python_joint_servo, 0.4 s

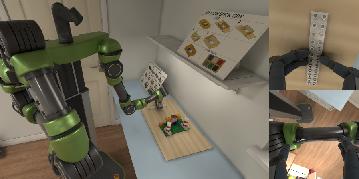R joints 3 79 131 2 110 -2, 248 -232 1394, 0 0 -100, 100 0 0, 126, tips 0 -75 146, 12 74 147, -12 74 147. L joints 68 12 91 -39 -93 -106, 192 682 791, 0 0 -100, -85 53 0, 25, tips 0 21 128, 12 -20 130, -12 -21 130. Torso joints 595. Base. Camera 726 -324 1699, -54 65 -54, 76 65 2
right.servo_j([0.052, 1.381, 2.288, 0.036, 1.916, -0.027])
right.gripper.move(0.126)
right.move_thumb(0.000, -0.075, 0.146)
right.move_index(0.012, 0.074, 0.147)
right.move_middle(-0.012, 0.074, 0.147)
left.servo_j([1.188, 0.203, 1.587, -0.686, -1.625, -1.844])
left.gripper.move(0.025)
left.move_thumb(0.000, 0.021, 0.128)
left.move_index(0.012, -0.020, 0.130)
left.move_middle(-0.012, -0.021, 0.130)
torso.move(0.595)
base.move(0.000, 0.000, 0.000)

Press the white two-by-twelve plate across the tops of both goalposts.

left.servo_j([1.188, 0.203, 1.592, -0.686, -1.630, -1.847])
left.gripper.move(0.021)
left.move_thumb(0.000, 0.019, 0.128)
left.move_index(0.012, -0.018, 0.130)
left.move_middle(-0.012, -0.019, 0.130)
